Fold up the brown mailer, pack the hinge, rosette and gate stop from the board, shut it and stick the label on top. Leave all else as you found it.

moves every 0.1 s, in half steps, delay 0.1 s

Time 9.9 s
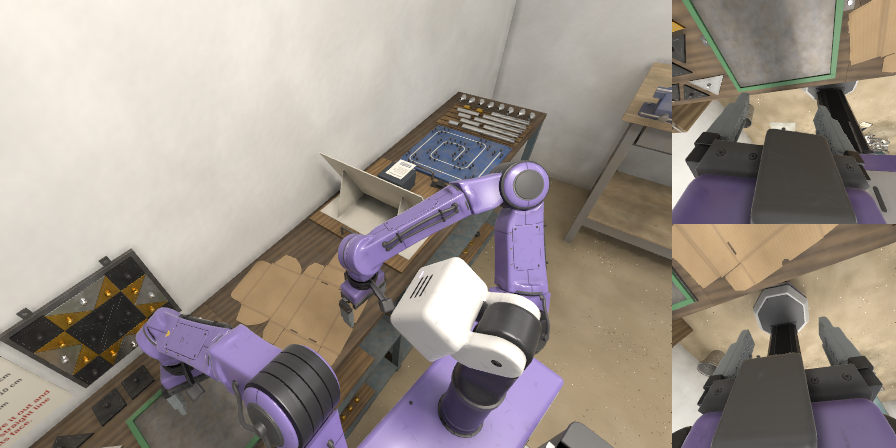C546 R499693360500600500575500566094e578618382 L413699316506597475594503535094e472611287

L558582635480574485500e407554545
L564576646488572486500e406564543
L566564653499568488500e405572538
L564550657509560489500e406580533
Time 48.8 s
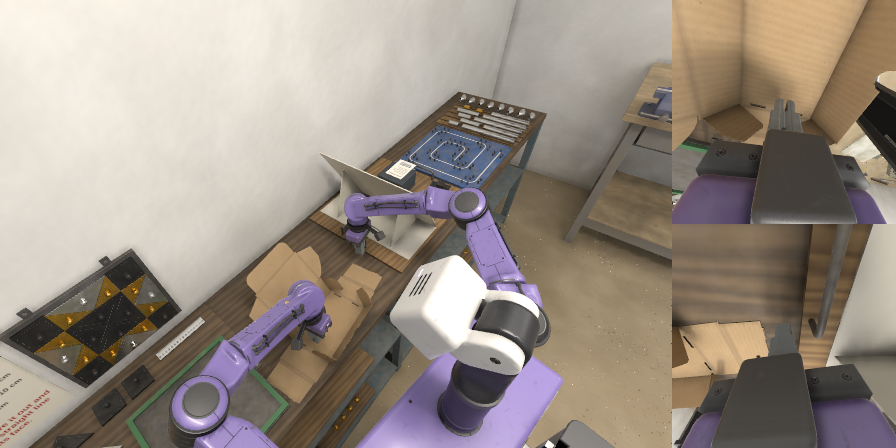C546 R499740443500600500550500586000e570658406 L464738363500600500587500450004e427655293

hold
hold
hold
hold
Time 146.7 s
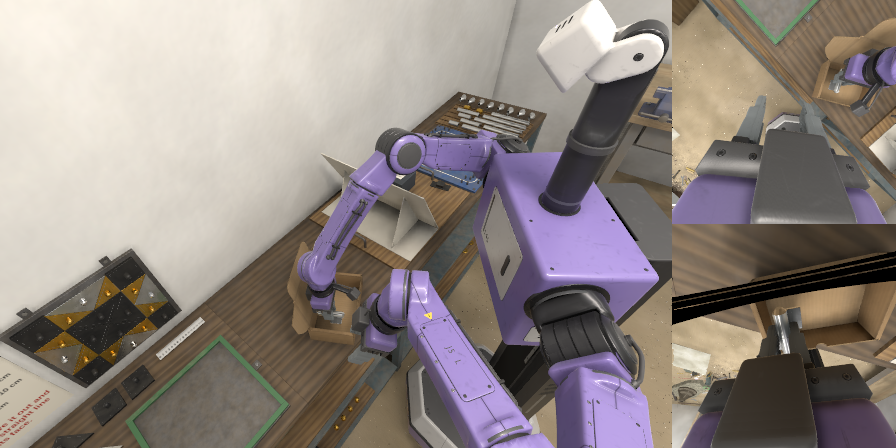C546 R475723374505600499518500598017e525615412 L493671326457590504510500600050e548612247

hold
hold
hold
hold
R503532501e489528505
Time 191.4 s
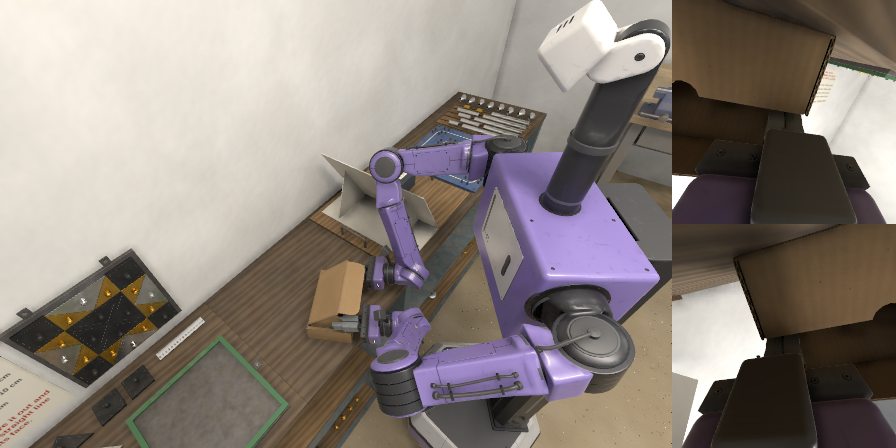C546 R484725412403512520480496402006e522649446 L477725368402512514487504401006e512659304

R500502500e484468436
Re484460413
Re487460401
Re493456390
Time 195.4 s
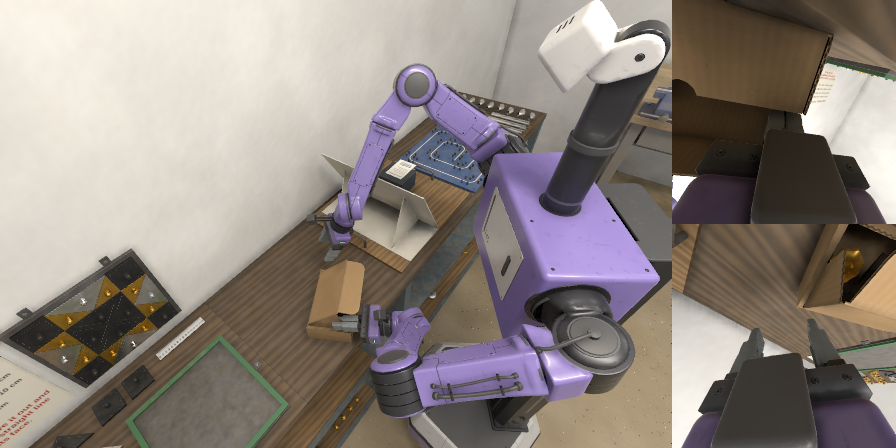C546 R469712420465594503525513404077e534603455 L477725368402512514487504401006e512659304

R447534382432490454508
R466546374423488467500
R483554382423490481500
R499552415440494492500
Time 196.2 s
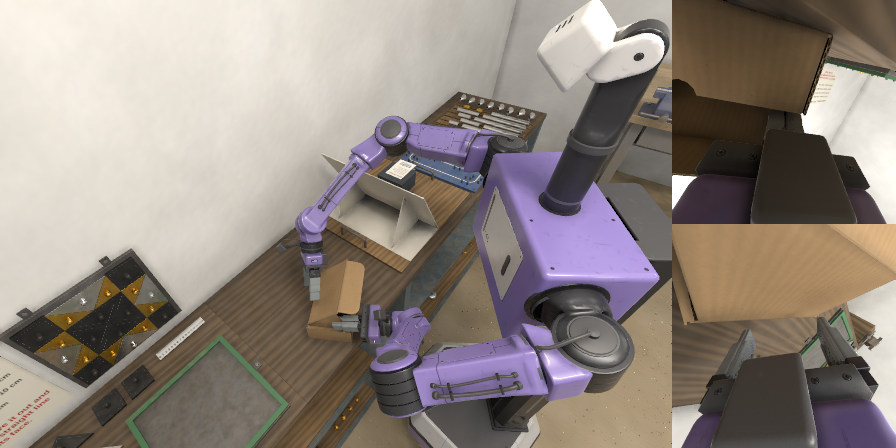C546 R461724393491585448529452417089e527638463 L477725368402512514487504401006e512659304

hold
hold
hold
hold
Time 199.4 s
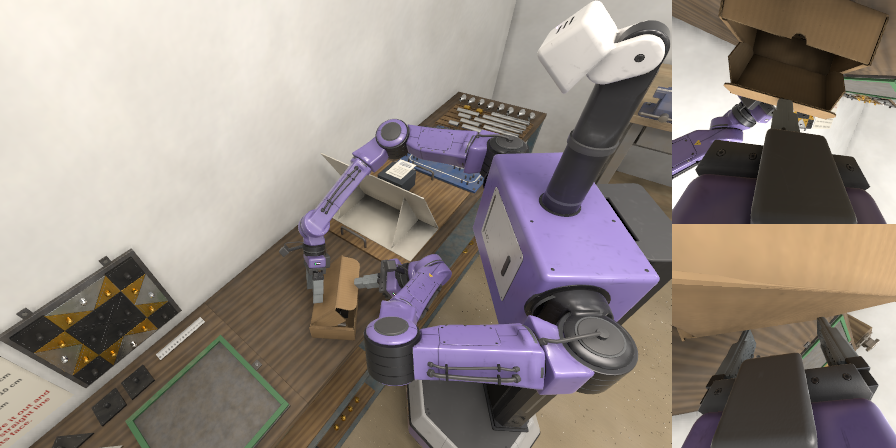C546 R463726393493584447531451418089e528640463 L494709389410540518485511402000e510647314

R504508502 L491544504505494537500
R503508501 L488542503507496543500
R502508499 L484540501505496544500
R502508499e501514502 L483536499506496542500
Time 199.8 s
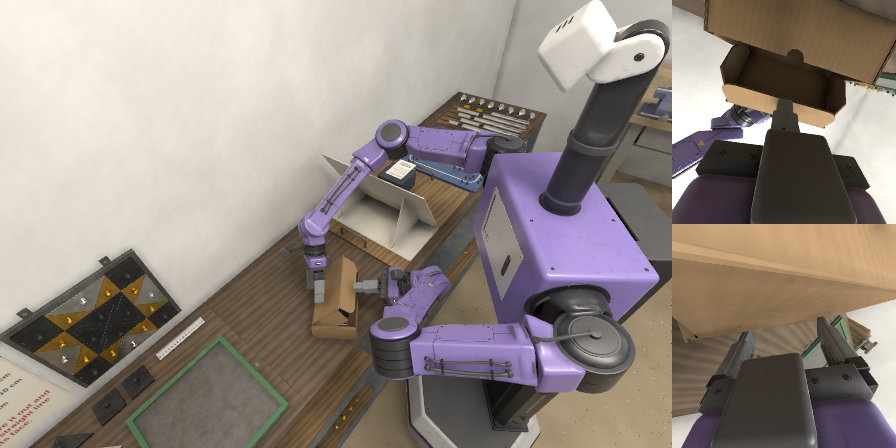C546 R463727393493585447532451419089e528640463 L493716390403519516486511402000e513658320

R500508500 L482532498505496533500
R500508500 L481528496505498526500
L485518495
L490510495500500507500
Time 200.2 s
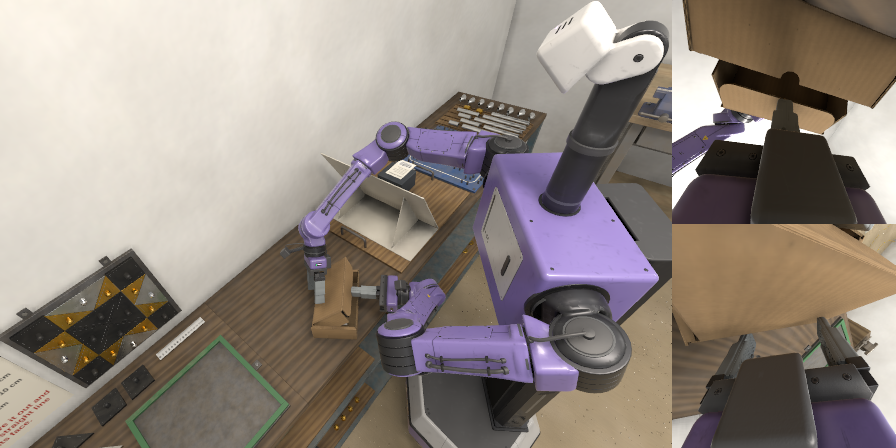C546 R463728393493585447532451419089e528642464 L490721390401503515486511402000e517666323

L495504496
hold
hold
R504506499500494500500 L503510501501492502500
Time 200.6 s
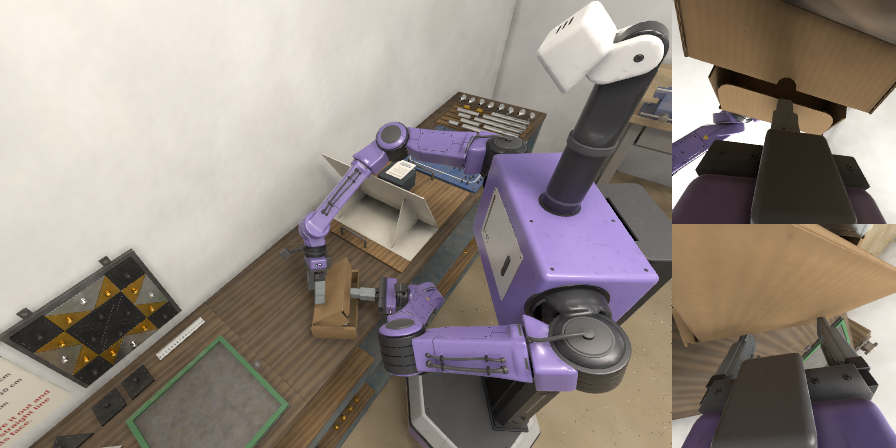C546 R463728393493585447532451419089e528642464 L490721390401501515485510402000e517666323

R508512497500488500500 L509516503499488503500
R508516497500488500500 L512524504499488503500
R506516498 L511524502
R504518499 L508518502
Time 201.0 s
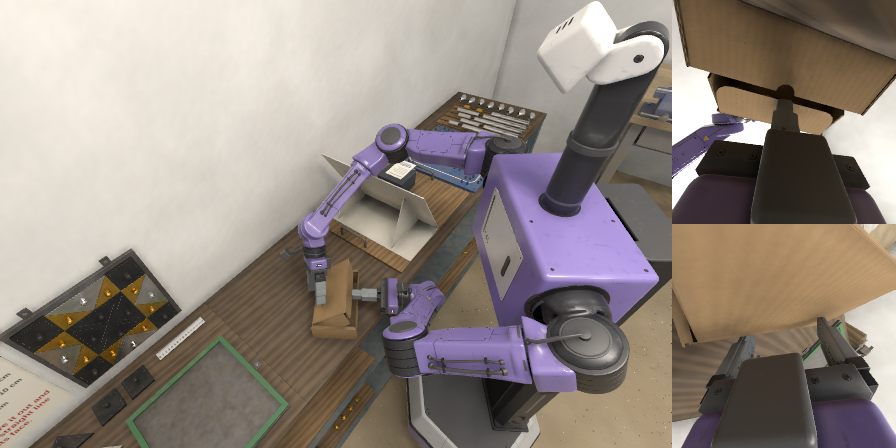C546 R464729392496584446536451420090e528644463 L491724390400500509491510401000e520672324

R504518499 L504514499
R503518501 L504508499
R503520501 L505506497
R503520501 L521498481500500493500
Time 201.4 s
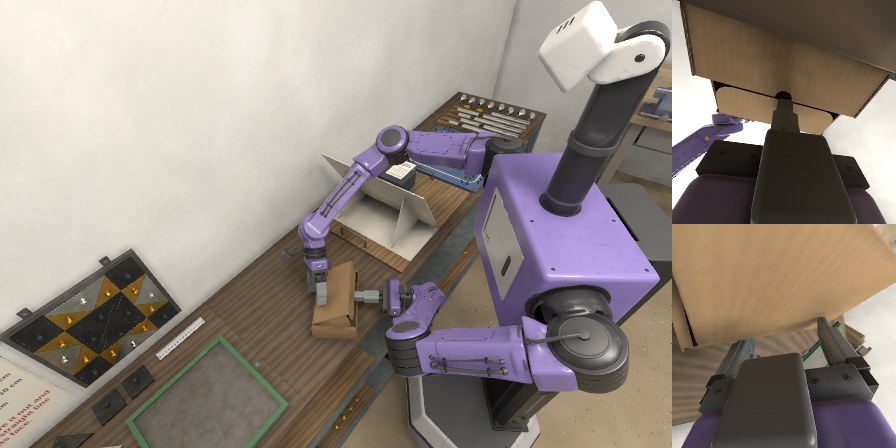C546 R464730392496584445536450421090e528645463 L493726390400500509491510401000e521673325

R501524502 L541488464499502484500
R501526502 L556474451497502471500
R500526500 L561462448498504461500
R500524500e501518494 L552448444496504454500e469458413
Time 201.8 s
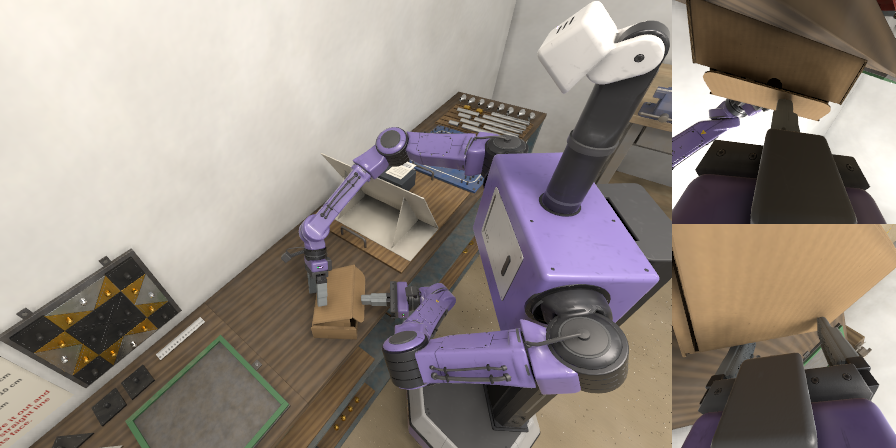C546 R464732392496584446537450421090e528646463 L500723383401513510491510401000e518672316

R500524500e503524498 L537440443496504454500
R500526500e502524496 L521450455497504466500
R500526500e503522498 L509470473498502479500
hold
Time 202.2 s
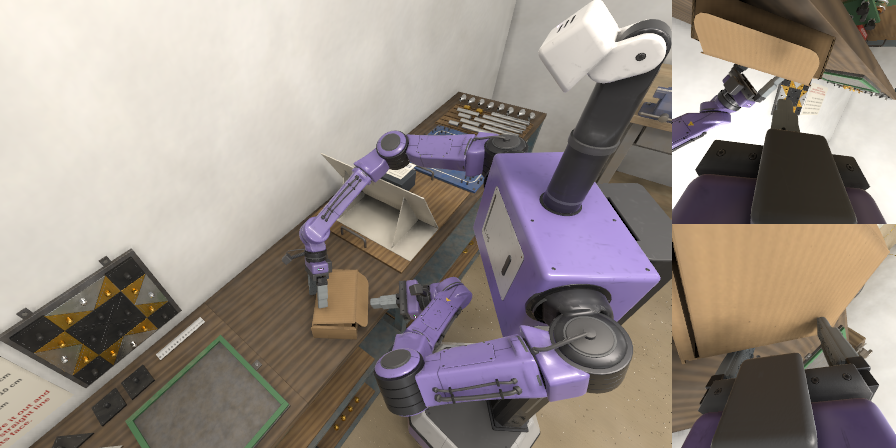C546 R464734392496584446537451421090e529649463 L505715376406533512491511401000e514664305

hold
hold
hold
hold
hold
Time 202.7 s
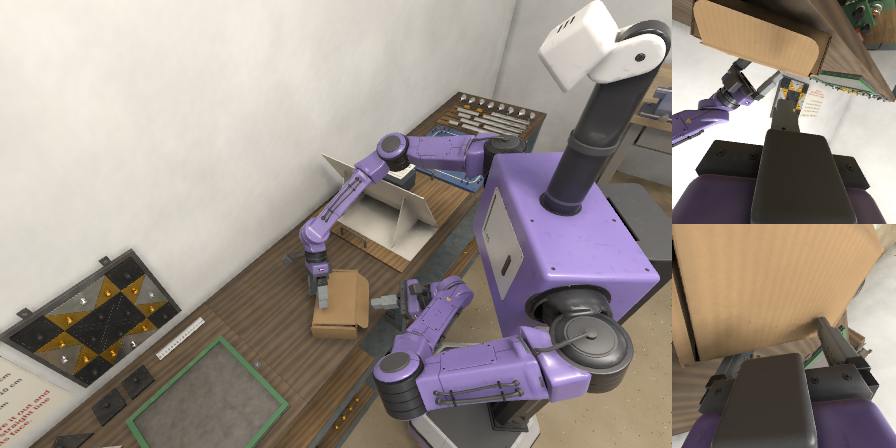C546 R464734392497584445537450422090e529651463 L505715376407534512491511401000e513664305

hold
hold
L497502502
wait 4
R500504500
R503492501
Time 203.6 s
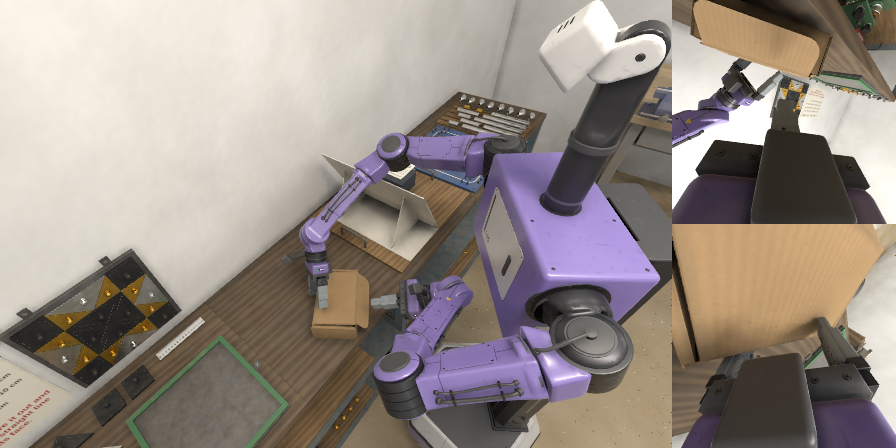C546 R464734392497584445537450422090e529651463 L505715376407534512491511401000e513664305

R503478501 L499500498
R503464501
R502454499
R502454499
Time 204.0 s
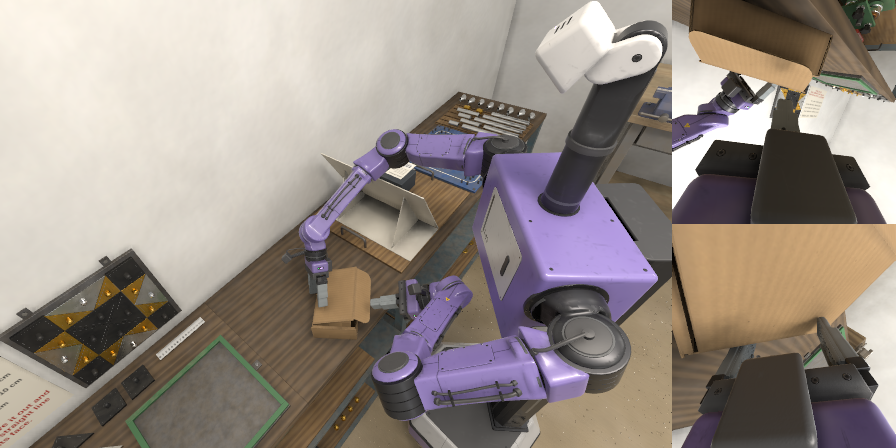C546 R464730392496584446536451421089e529647464 L505715376407534512491511401000e513664305

R500466500 L500500500
hold
R500494500500498500500
hold
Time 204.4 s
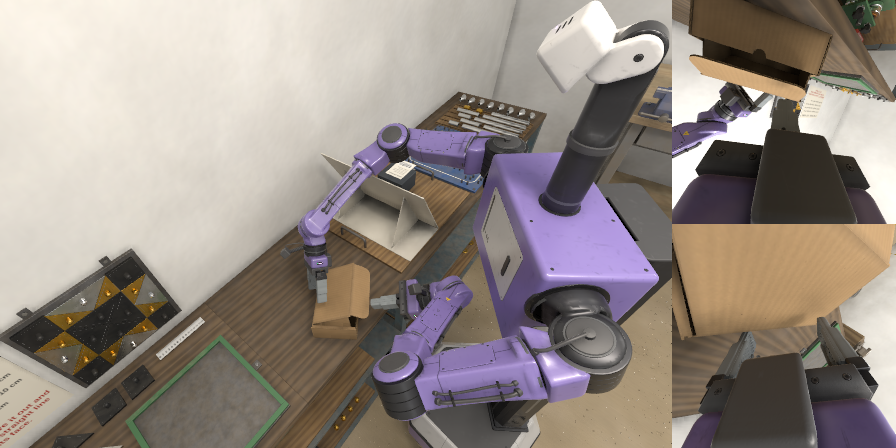C546 R464726392496585447537451421089e529644465 L505715376407534512491511401000e513663305

hold
hold
L504512521500500512500
L509522542502500525500
L512532559503498534500
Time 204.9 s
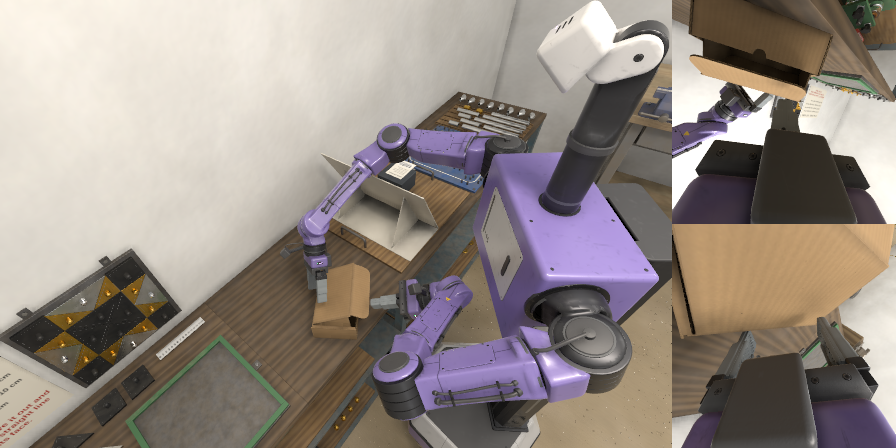C546 R464726392496584447537452421089e529644465 L505716377406532512491510401000e515666308

L511532564504498538500
L506530563504498538500
L497526557504498536500
L484518541
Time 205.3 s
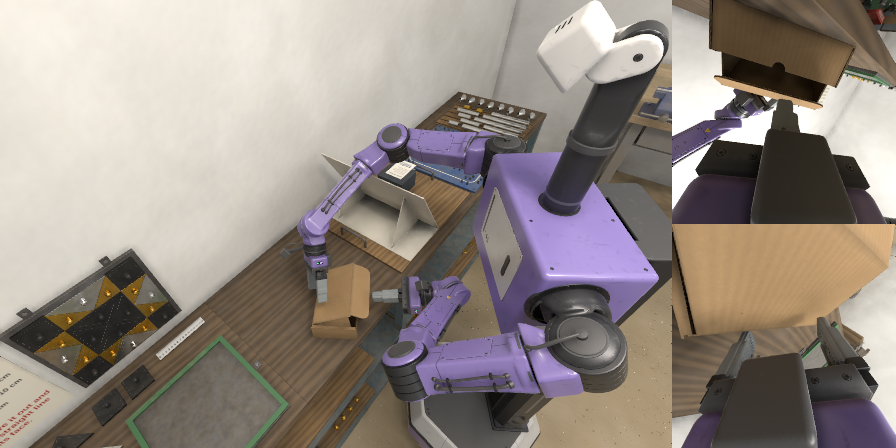C546 R464726392496584447537451421089e529644465 L506721387401512511490510401000e522677319

L474510526502500513500
L468504514
L464502507
L460500505
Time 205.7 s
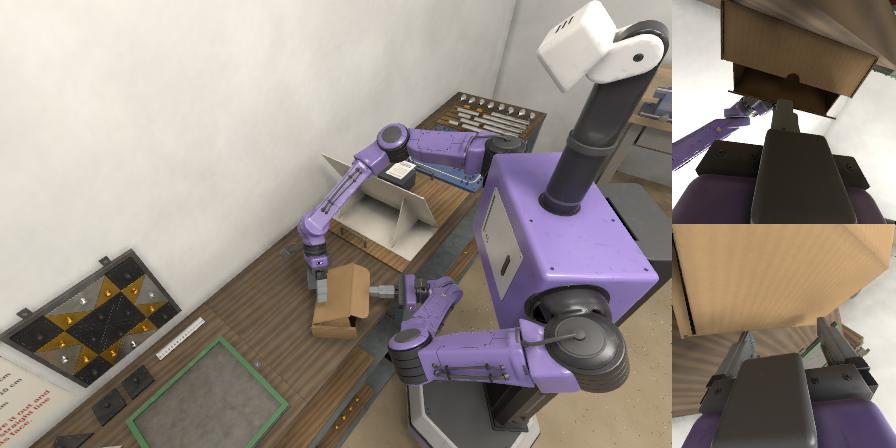C546 R464726392496584447537451421089e529644465 L502723391401503510490510401000e522676324

L459500503
L459500503
L462500504
L462498504e492478505
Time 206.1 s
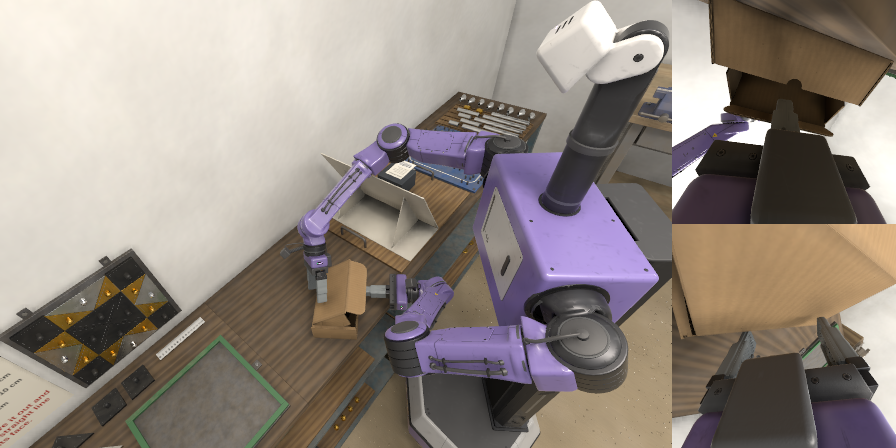C546 R464726392497584447537451421089e529644465 L496723392401503511490510401000e520671326

L464498504
L473498503
hold
hold
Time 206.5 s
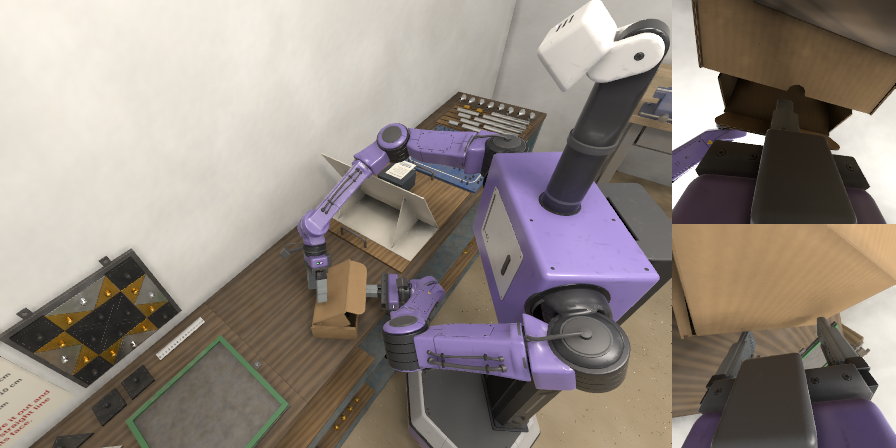C546 R464726392497584447537451421089e529644465 L491723393401503511490510401000e519669326

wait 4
L502500499
hold
hold
L502500499
hold
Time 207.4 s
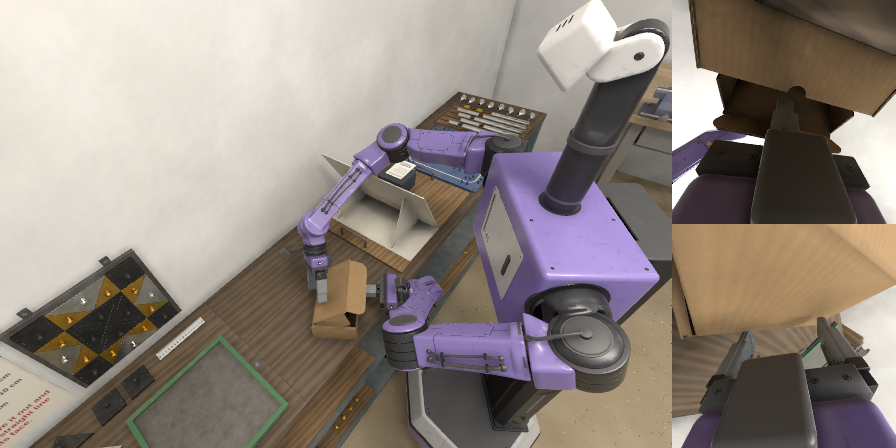C546 R464726392497584447537451421089e529644465 L491722393401503511490510401000e519669326

hold
R500494500500502500500 L504484499
R501490502 L509468496
R499490503500504500500 L522460493501500497500
L537464490500500493500
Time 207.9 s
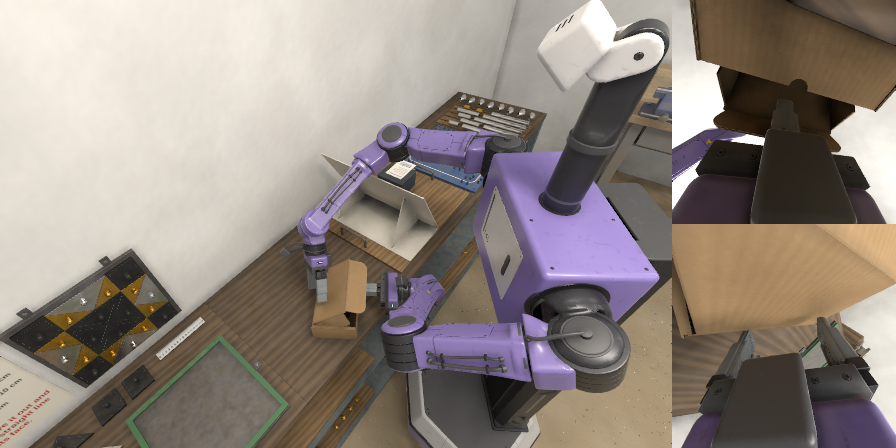C546 R465725393496584447536451421089e529643465 L492719392401504511490510401000e518667325

L557476489500500488500
R500498500 L569482488499500484500
L563476487498502475500
L547462488497504466500e486490461
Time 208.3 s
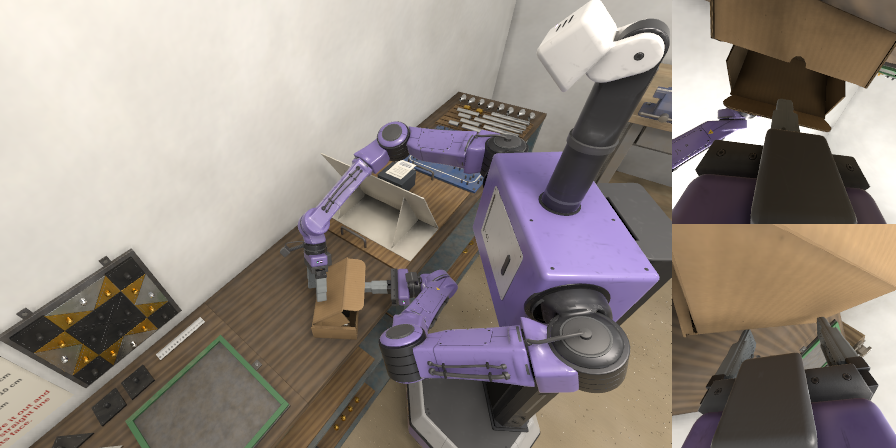C546 R464725393496584447536451420089e529643466 L501715390401512511490511401000e518670320

L519450492495504460500
L493446497496504457500
L466452506495504460500
L448466512497504466500
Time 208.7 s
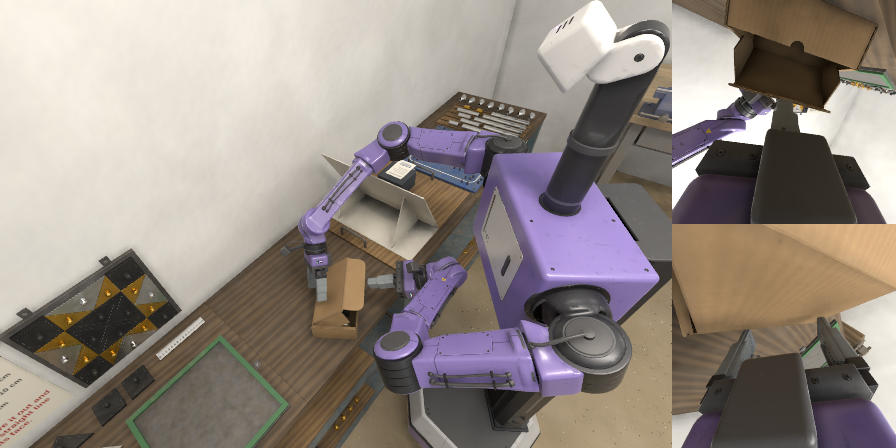C546 R464725393496584447536451420089e529643466 L502708389407534513490511401000e513661314

L456480512497502478500
L472492509
hold
hold
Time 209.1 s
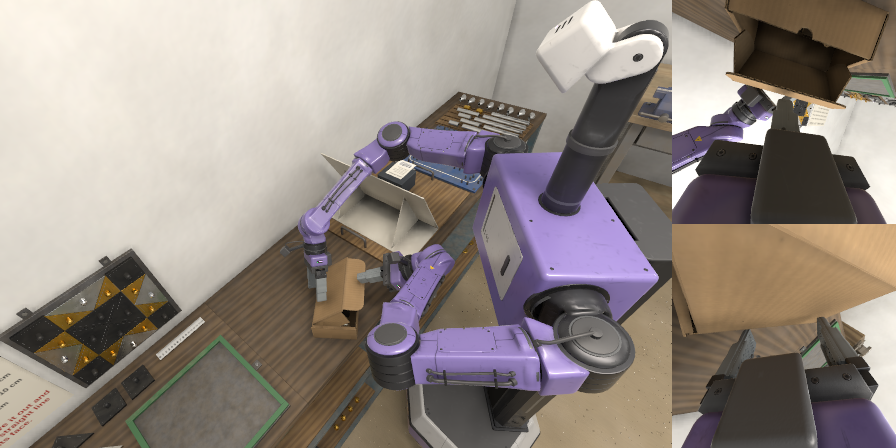C546 R464725393496584447536451420089e529643466 L497705391411543513491510401000e511652313

hold
hold
R500502500 L497514499501500504500e503512501
R499504498 L496526501501500509500e505522504
L494538499502500518500
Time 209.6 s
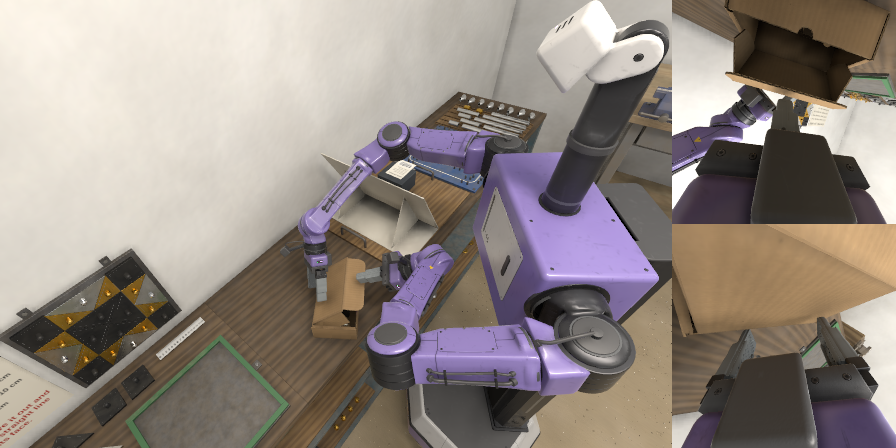C546 R464725393496584447536451420089e529643466 L496706391410543513490510401000e511653314

R499504498 L493538500503498527500
L490540499502496537500
L487538502504496543500
R500504500 L484534501505496544500
